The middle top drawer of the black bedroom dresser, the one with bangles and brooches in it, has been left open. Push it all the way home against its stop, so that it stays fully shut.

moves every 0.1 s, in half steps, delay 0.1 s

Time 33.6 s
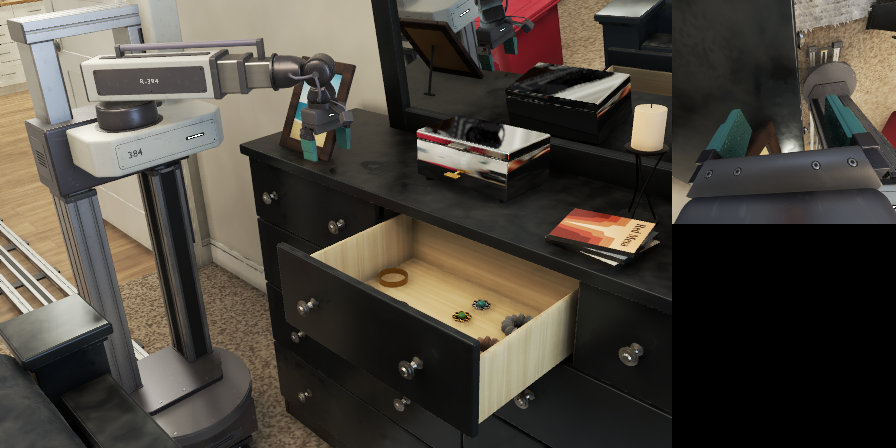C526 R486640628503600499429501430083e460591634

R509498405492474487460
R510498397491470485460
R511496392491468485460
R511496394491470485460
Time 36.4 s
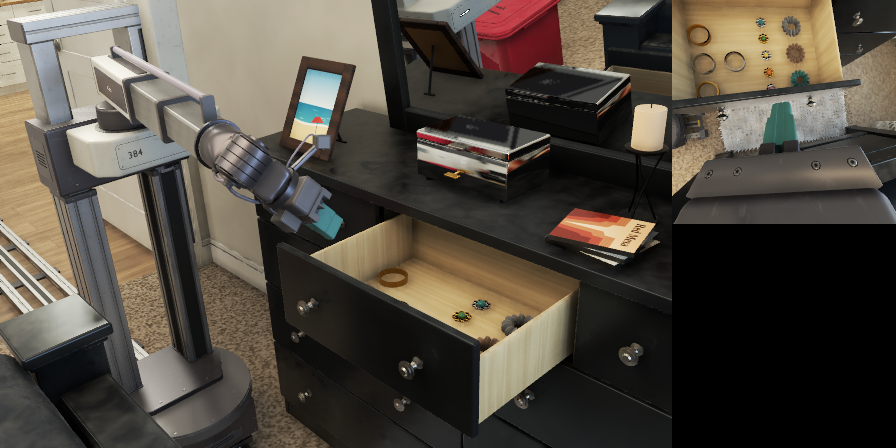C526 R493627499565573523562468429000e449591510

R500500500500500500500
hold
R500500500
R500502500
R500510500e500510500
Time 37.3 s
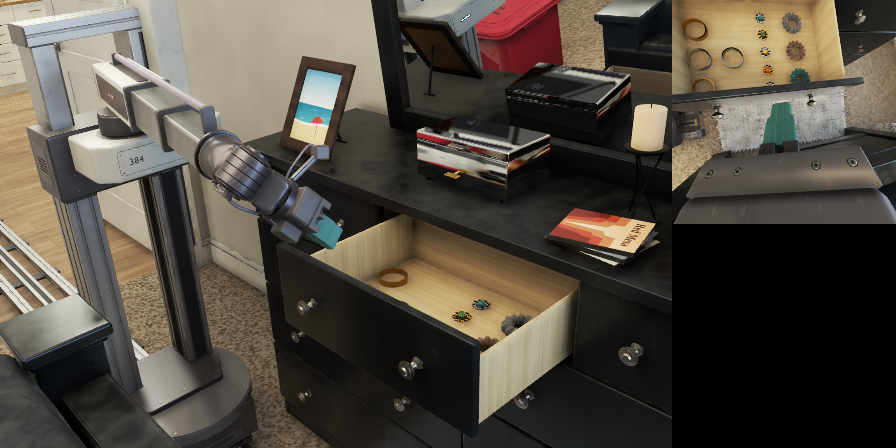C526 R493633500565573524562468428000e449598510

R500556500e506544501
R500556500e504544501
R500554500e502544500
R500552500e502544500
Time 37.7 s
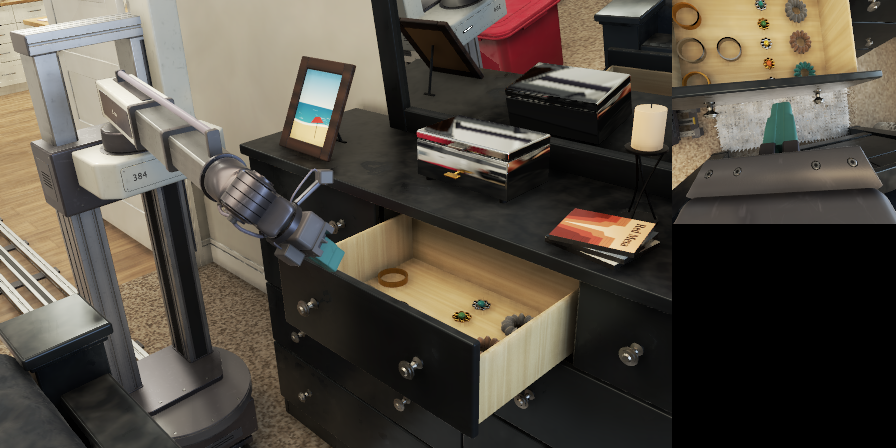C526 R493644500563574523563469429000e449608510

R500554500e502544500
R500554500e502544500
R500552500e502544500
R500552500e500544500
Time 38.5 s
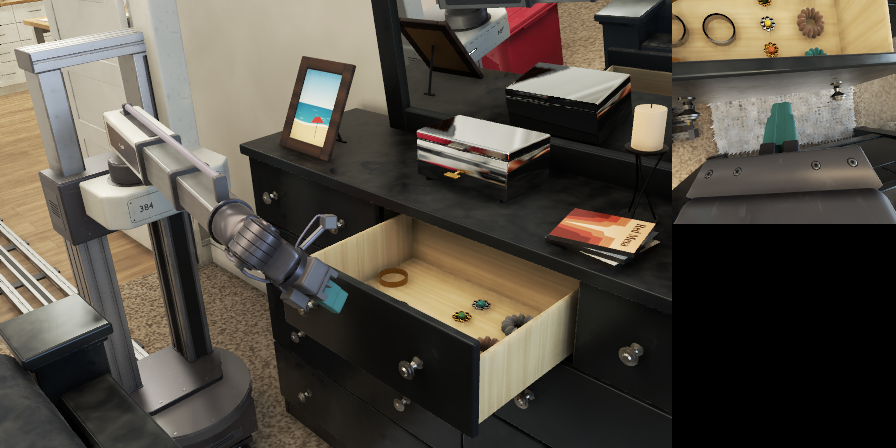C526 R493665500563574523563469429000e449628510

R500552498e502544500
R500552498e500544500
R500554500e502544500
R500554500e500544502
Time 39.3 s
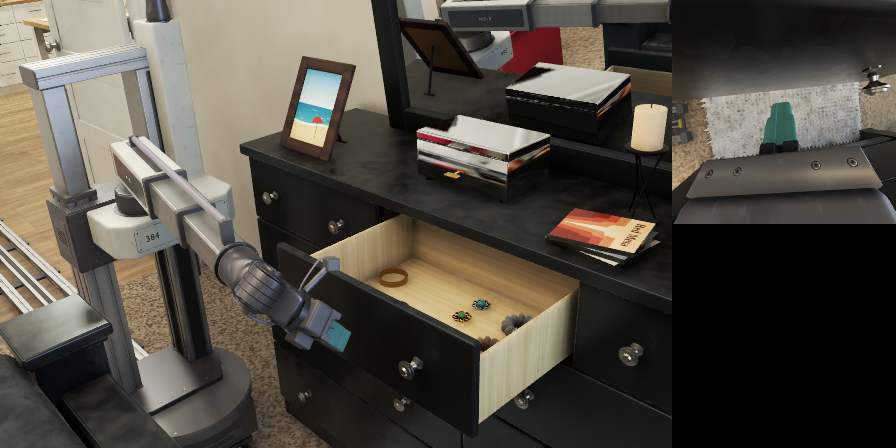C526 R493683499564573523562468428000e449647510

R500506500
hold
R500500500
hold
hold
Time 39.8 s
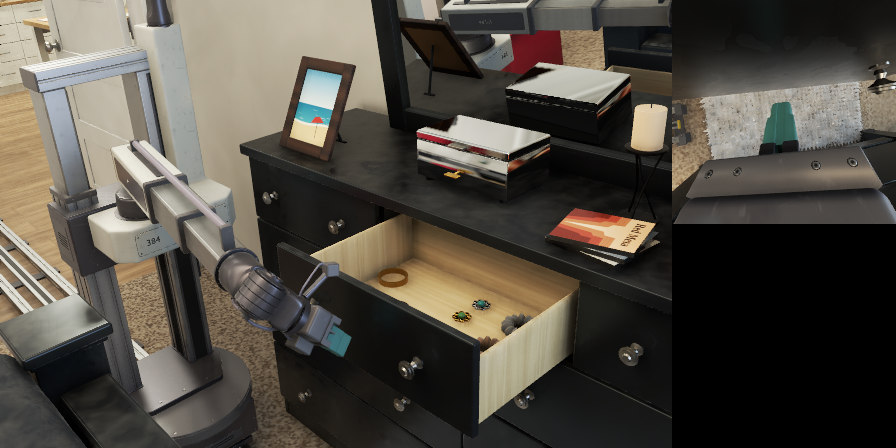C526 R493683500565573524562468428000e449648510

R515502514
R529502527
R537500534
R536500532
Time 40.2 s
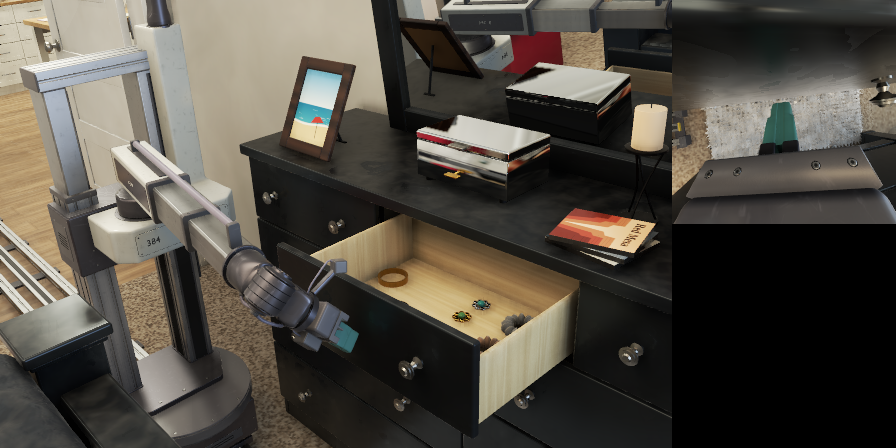C526 R498684504565573524562468428000e453648514

R541500535
R551500544
R565500557
R575500566
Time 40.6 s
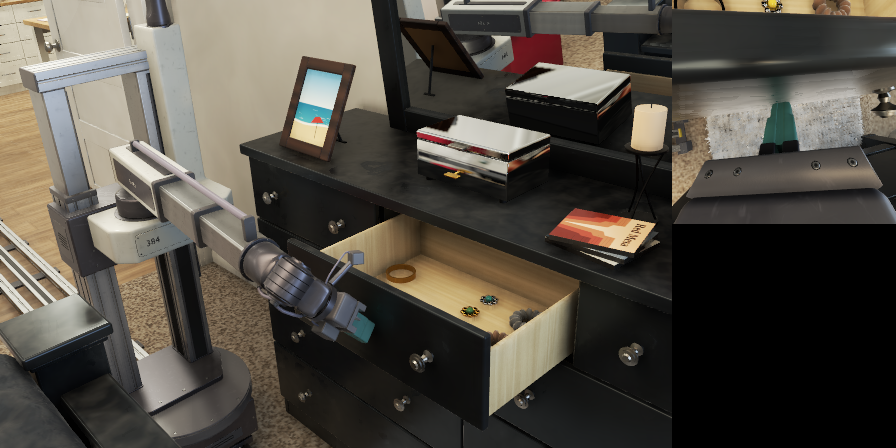C526 R507684512565573523562468428000e461648521

R580500571
R580500573
R580500573
R580500571
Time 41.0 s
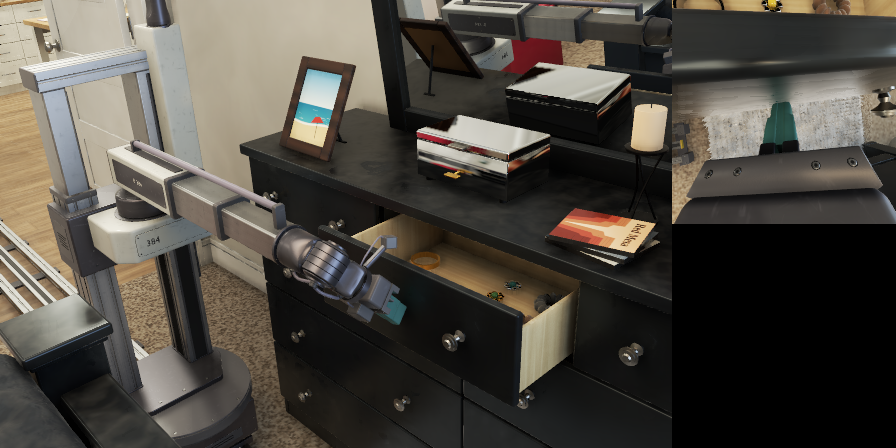C526 R523684526565573523562468428000e474648533

R580500571
R580500571
R578500569
R573498566
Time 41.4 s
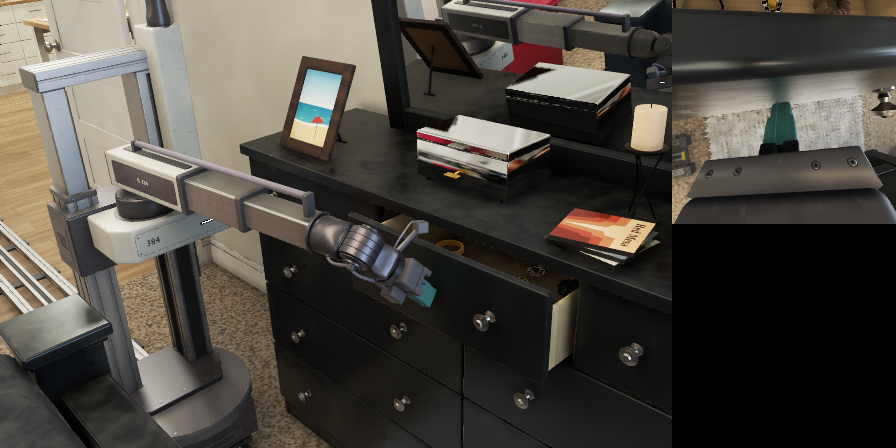C526 R538684539564573523562468428000e488648545

R563498556
R551498546
R536498532
R527498526
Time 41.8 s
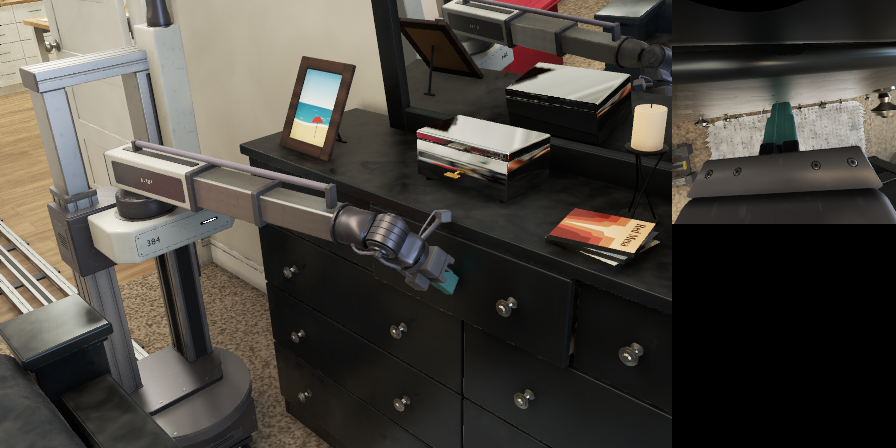C526 R549684548564573523562468428000e497648552

R522498520
R522498520
hold
R515498514
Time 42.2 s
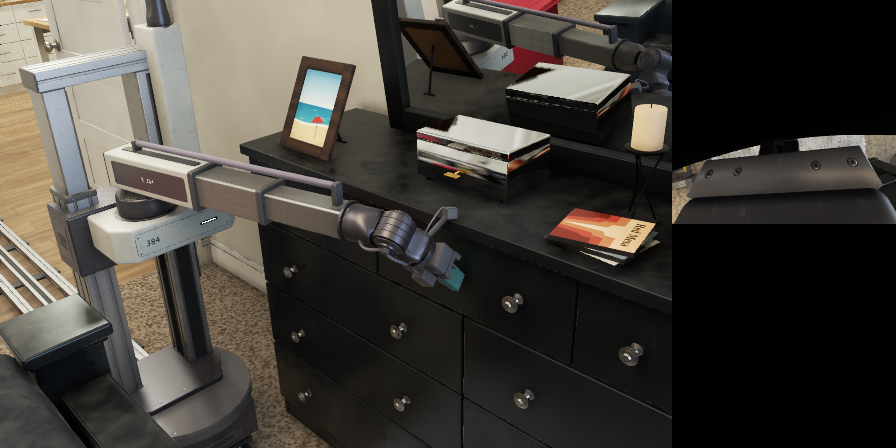C526 R550684550564573523562468428000e499648554

hold
hold
R517498515
R519498517
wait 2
R507498507502498500540
R493498495502498500540
R473498476500498500540
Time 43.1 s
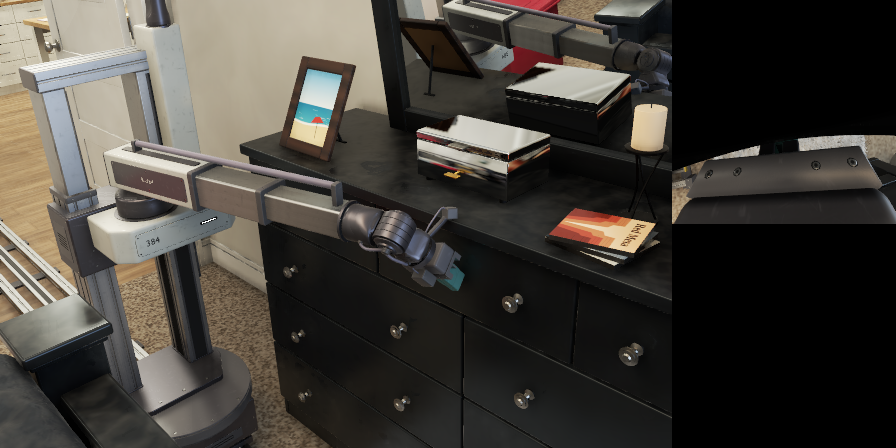C526 R550684550564573524562468428000e498648553

R454498458500500500540
R441500446500500500540
R437502444500500500540
R437500444500500500540
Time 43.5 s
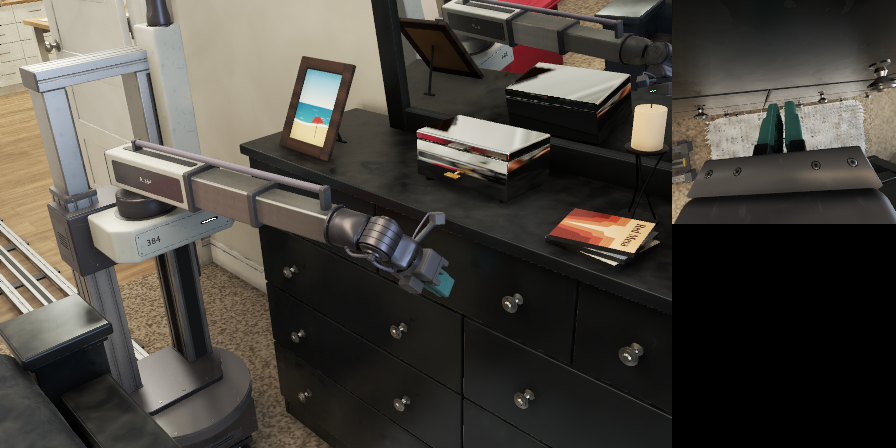C526 R540683541564573524563468429016e488648544

R437500444500500500540
R442500448500500500540
R446502451500500500540
R458502461500500500540
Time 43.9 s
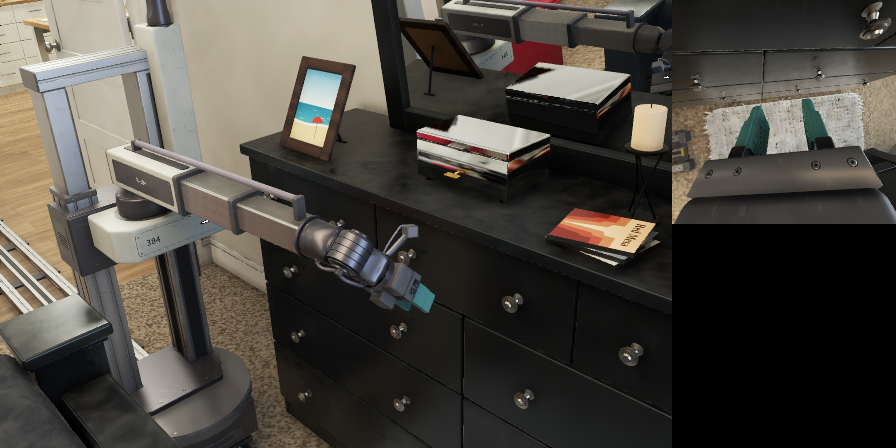C526 R525683528564573524562468429056e476648535

R468500471500500500538
R483500485
hold
hold
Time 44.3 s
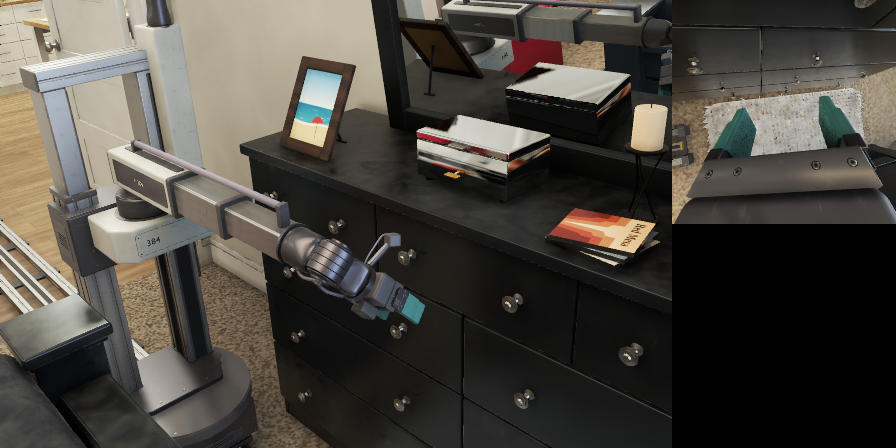C526 R520683524565573524562468429088e472648531

hold
hold
hold
hold
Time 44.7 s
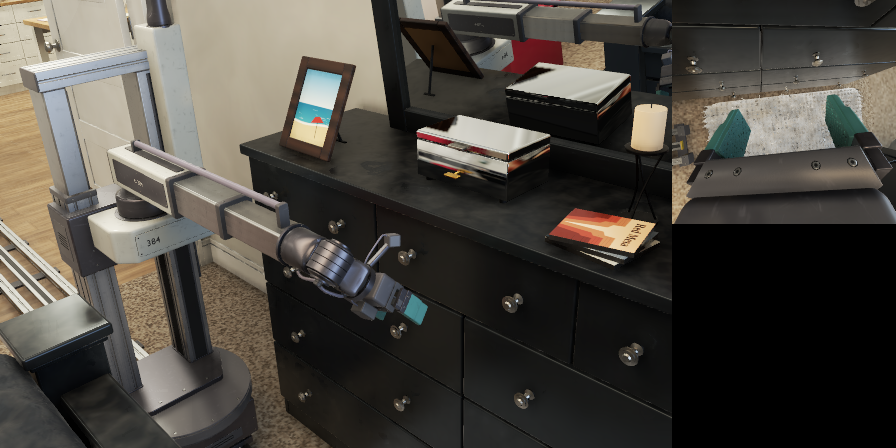C526 R521684524564573524562468429094e473648531

hold
hold
hold
hold
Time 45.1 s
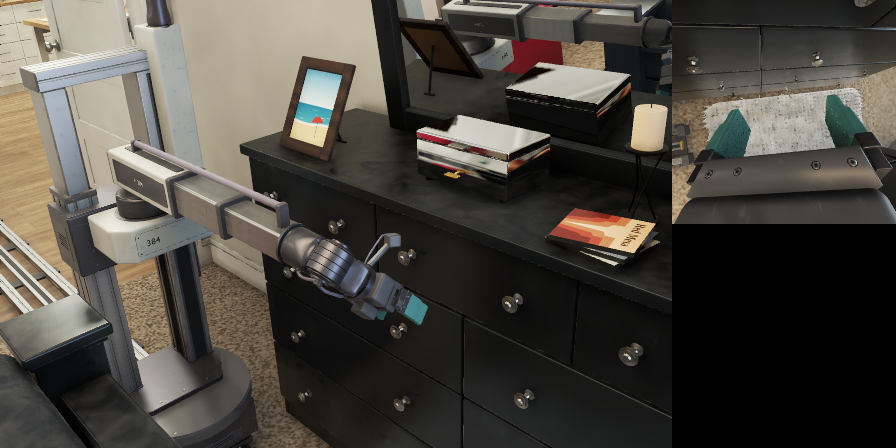C526 R521684524564573524562468429094e473648531

hold
hold
hold
hold
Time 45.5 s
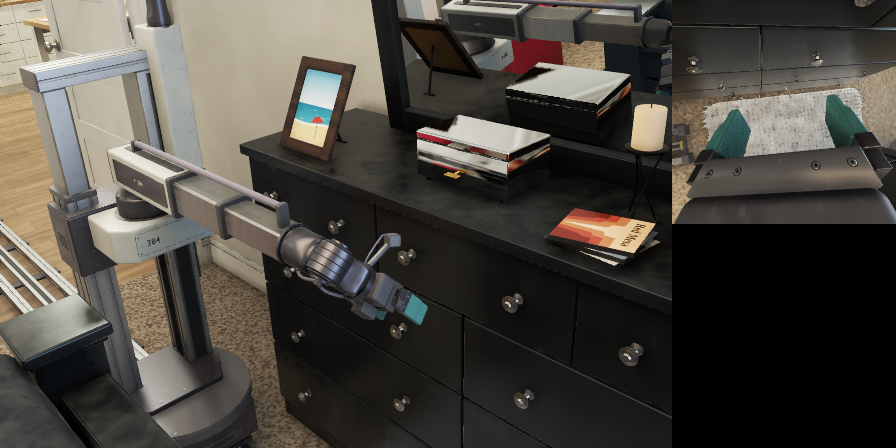C526 R521684524564573524562468429094e473648531

done
